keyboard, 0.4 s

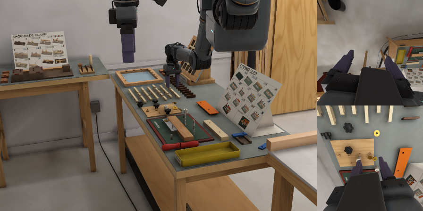R 64 739 2217, 0 100 0, 91 0 42, 50. L -83 251 1029, 0 100 0, -3 0 100, 94. Base. Camera 883, -1 36 93, 100 2 0

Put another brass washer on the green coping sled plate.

R> d8 r14 w52 e16
